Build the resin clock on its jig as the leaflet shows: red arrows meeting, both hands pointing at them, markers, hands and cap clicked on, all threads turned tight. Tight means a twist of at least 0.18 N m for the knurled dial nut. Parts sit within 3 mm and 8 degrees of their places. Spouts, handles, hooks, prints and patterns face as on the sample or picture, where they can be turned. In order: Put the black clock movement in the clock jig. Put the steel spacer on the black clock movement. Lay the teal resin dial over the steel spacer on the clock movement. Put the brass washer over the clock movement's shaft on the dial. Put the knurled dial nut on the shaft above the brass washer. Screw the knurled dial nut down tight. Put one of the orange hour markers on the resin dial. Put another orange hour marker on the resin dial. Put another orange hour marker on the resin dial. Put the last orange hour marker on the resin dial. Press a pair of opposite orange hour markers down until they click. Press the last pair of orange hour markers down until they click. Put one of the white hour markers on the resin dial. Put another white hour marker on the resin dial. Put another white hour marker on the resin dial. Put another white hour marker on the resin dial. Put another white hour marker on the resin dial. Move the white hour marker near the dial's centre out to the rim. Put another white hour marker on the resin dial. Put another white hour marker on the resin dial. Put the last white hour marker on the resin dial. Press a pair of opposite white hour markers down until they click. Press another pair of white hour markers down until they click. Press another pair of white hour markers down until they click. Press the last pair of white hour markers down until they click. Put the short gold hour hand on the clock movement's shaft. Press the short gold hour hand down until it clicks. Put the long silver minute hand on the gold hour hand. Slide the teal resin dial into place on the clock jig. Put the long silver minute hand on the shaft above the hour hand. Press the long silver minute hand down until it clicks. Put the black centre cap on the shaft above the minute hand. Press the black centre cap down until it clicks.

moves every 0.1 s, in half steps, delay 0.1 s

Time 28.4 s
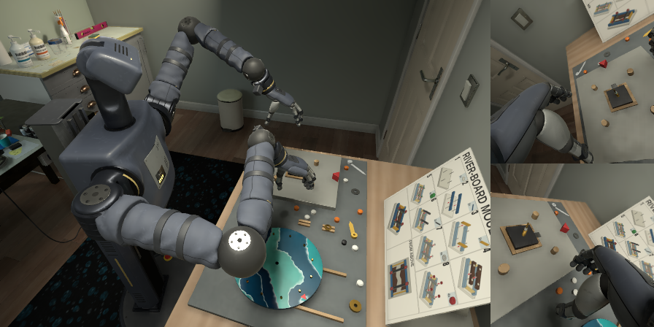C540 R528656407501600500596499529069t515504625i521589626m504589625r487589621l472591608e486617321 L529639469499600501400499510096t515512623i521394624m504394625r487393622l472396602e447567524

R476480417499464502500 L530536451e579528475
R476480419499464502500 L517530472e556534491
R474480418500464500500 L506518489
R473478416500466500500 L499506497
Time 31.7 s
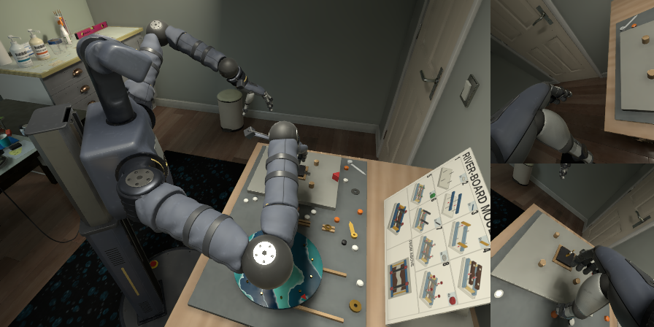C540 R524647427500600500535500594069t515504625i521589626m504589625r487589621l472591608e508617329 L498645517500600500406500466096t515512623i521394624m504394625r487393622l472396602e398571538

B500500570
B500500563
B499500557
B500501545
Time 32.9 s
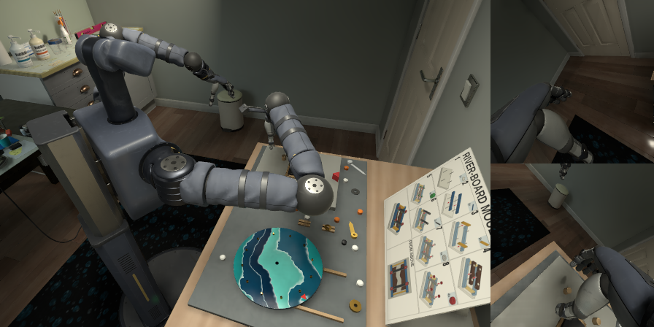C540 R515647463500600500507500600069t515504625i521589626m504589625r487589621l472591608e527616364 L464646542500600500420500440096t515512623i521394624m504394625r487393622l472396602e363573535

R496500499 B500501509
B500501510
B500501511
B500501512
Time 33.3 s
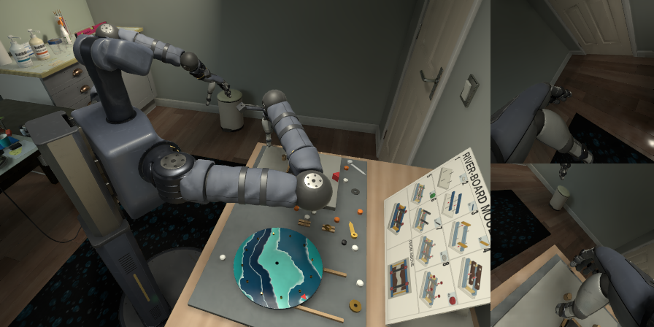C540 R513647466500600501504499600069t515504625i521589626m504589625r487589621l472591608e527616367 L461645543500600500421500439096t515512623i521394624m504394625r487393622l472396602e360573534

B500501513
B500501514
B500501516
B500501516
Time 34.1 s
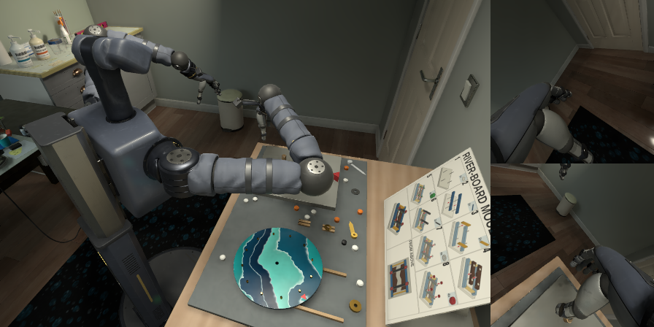C540 R508647476500600501495499600069t515504625i521589626m504589625r487589621l472591608e531616379 L449645548500600500427500432096t515512623i521394624m504394625r487393622l472396602e349573531

B499501517
B499501517
B500501518
B500501519
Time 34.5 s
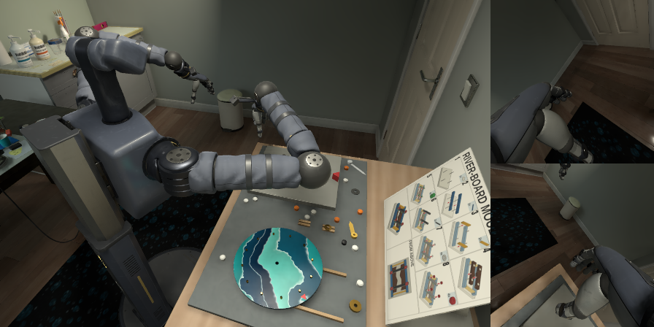C540 R504647482500600501490499599069t515504625i521589626m504589625r487589621l472591608e533617389 L441645551500600501431500428096t515512623i521394624m504394625r487393622l472396602e343573528

B500501518
B500501517
B500501516
B500501515
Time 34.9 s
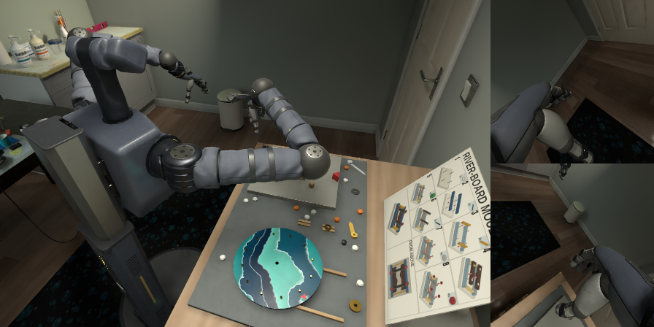C540 R500647488500600501484499599069t515504625i521589626m504589625r487589621l472591608e534617396 L433645553500600500435500424096t515512623i521394624m504394625r487393622l472396602e337573525

B500501515
B500501513
B499501512
B499501511
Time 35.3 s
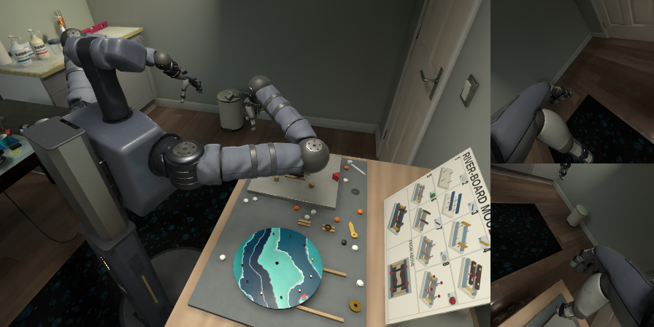C540 R497647492500600501480499598069t515504625i521589626m504589625r487589621l472591608e534617401 L428645555500600500438500422096t515512623i521394624m504394625r487393622l472396602e333573523

B500501510
B500501509
B500501508
B501501507
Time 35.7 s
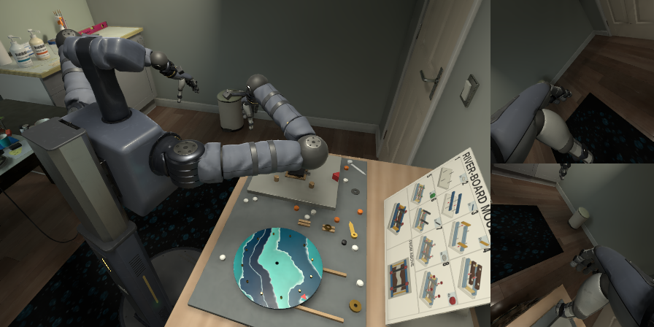C540 R494647494500600501478499598069t515504625i521589626m504589625r487589621l472591608e534617404 L424645555500600500440500420096t515512623i521394624m504394625r487393622l472396602e330573521

B501501506
hold
hold
hold
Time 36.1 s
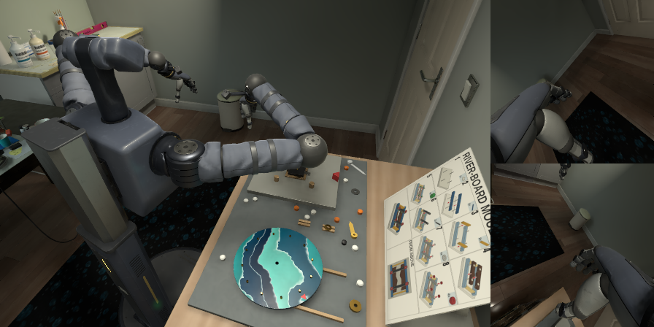C540 R493647495500600501477499597069t515504625i521589626m504589625r487589621l472591608e534617405 L422645555500600500441500419096t515512623i521394624m504394625r487393622l472396602e329573520

hold
hold
L497502501 B500500500
hold
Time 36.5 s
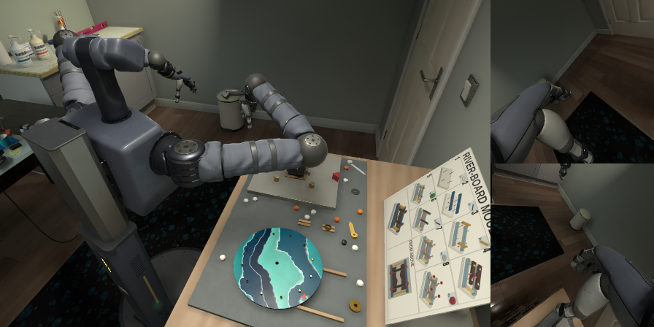C540 R493647495500600501477499597069t515504625i521589626m504589625r487589621l472591608e534617406 L422645555500600500441500419096t515512623i521394624m504394625r487393622l472396602e329573520

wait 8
L497502501
hold
hold
hold
hold
B499500503
B496500514
B491500533
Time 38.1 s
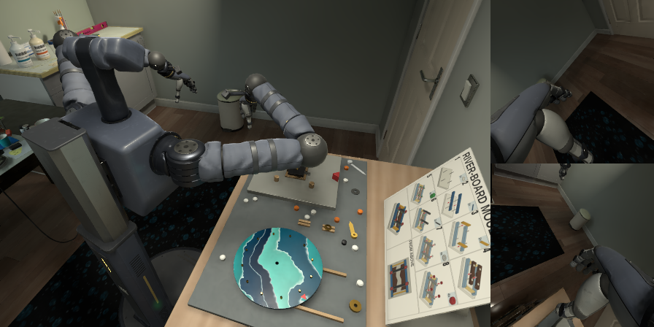C540 R493647495500600501476499597069t515504625i521589626m504589625r487589621l472591608e534617406 L422645555500600500441500419096t515512623i521394624m504394625r487393622l472396602e328573519

R494500500 L492502499 B486499552
R489498501 B483499567
L489500501 B483498574
B486498572
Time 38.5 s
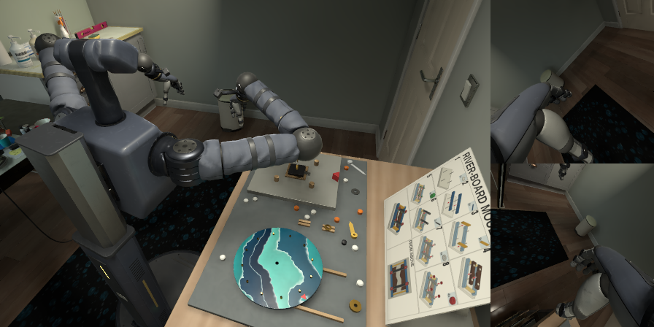C540 R478647500500600501465499594069t515504625i521589626m504589625r487589621l472591608e529617419 L400646551500600500451500413096t515512623i521394624m504394625r487393622l472396602e309573502

B490498562
B496498545
L503502503 B502498527
R501504503 B513498515
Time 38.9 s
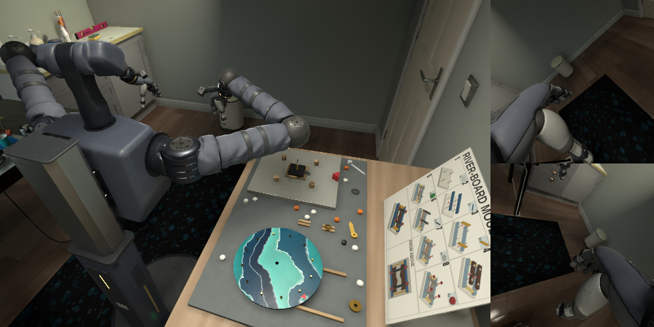C540 R464646506500600501454499589069t515504625i521589626m504589625r487589621l472591608e526617430 L380645547500600501462501407096t515512623i521394624m504394625r487393622l472396602e299573491

L503504505 B526498511
R503504503 B540499514
R502506507 B553500520
B557499509
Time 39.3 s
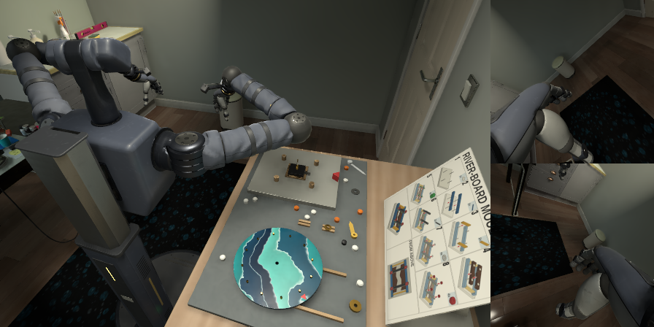C540 R467646518500600502453498588069t515504625i521589626m504589625r487589621l472591608e531617447 L383644558500600501464501407096t515512623i521394624m504394625r487393622l472396602e302573504

B558499503
B556499504
B550499504
B541499504
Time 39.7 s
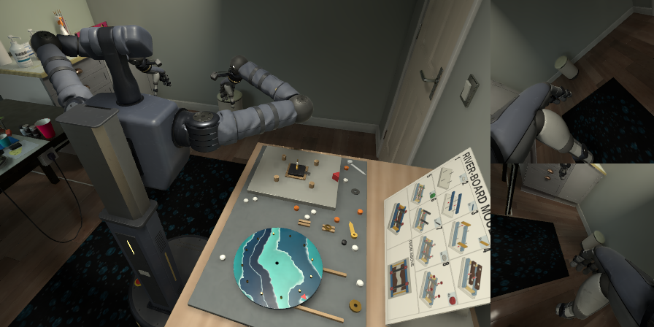C540 R475647544500600500453499588069t515504625i521589626m504589625r487589621l472591608e538617470 L390646583500600500464500407096t515512623i521394624m504394625r487393622l472396602e310573528

B529499505
B516499505
B504499503
B499499495
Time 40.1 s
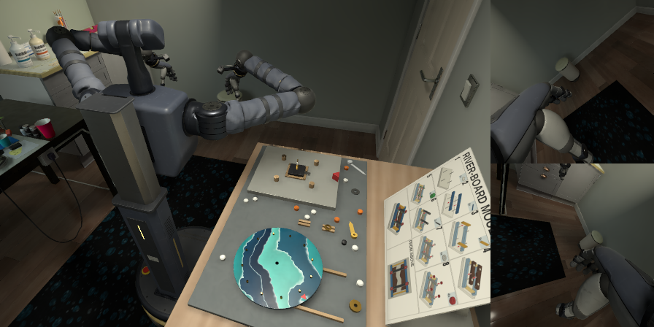C540 R477647555500600500452500588069t515504625i521589626m504589625r487589621l472591608e540617479 L392646595500600500464500407096t515512623i521394624m504394625r487393622l472396602e311573535

B499499484
L499502502 B500499475
L504504506 B500499470
B500500465
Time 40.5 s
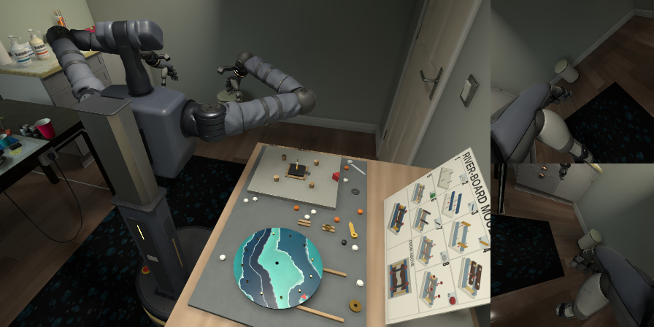C540 R481647551500600501456499590069t515504625i521589626m504589625r487589621l472591608e542617471 L398646594500600500460500408096t515512623i521394624m504394625r487393622l472396602e317573540

R497500497 B500500459
B500500453
B500500448
B500499443
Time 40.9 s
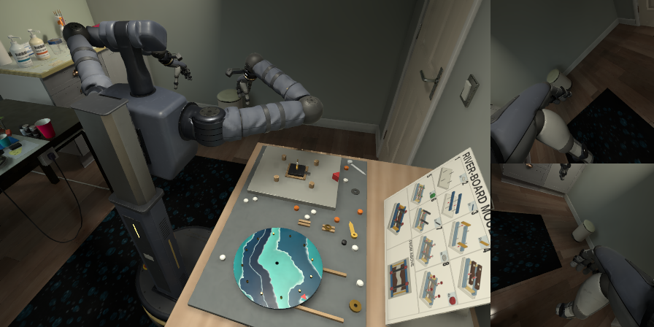C540 R494647540500600501467499595069t515504625i521589626m504589625r487589621l472591608e544617452 L417645593500600500449500414096t515512623i521394624m504394625r487393622l472396602e330573551

L499502502 B500499438
R498502499 B499499433
B499499429
L498502499 B499499425
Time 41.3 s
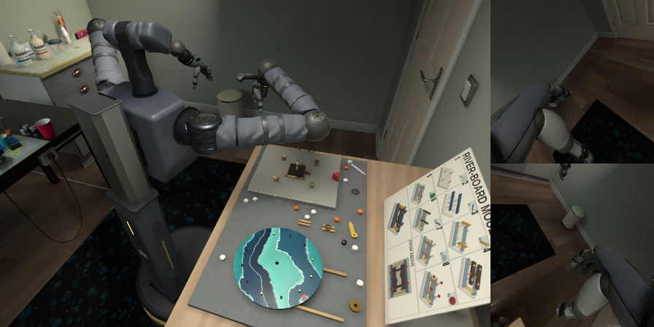C540 R510647522500600501486499599069t515504625i521589626m504589625r487589621l472591608e542617425 L445645588500600500434500425096t515512623i521394624m504394625r487393622l472396602e352573563

B500499421
R494500494 B499499418
B499499417
B499499415
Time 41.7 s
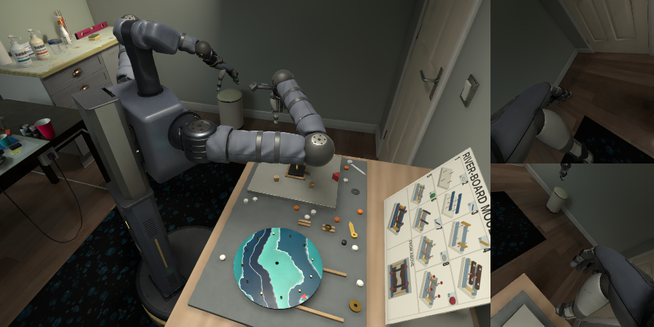C540 R526647496500600500509500600069t515504625i521589626m504589625r487589621l472591608e533616392 L478646576500600500418500442096t515512623i521394624m504394625r487393622l472396602e380573573

B499499413
B499499413
B499499413
B499499414
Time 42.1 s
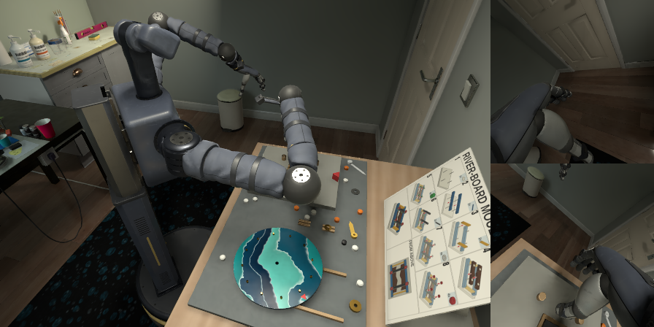C540 R533647464500600500534500594069t515504625i521589626m504589625r487589621l472591608e514617360 L507646554500600500406500465096t515512623i521394624m504394625r487393622l472396602e414572574

B499499416
R505504478502502501500 L505494478 B499499416
B499498418
B499498421
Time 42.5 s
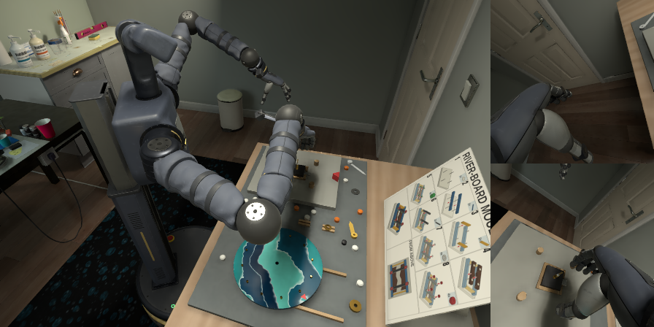C540 R534647430500600501557499582069t515504625i521589626m504589625r487589621l472591608e487617334 L531645523500600501401500490096t515512623i521394624m504394625r487393622l472396602e446571567

B499498426
B499498429
B498498433
B498498437
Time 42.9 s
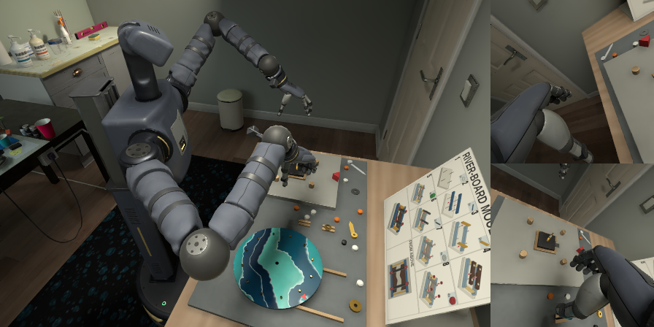C540 R528647407501600500572500570069t515504625i521589626m504589625r487589621l472591608e468617323 L543646499500600500400500509096t515512623i521394624m504394625r487393622l472396602e465571559

B498498442
L496502507 B498498444
B497498449
R497500501 B498498457
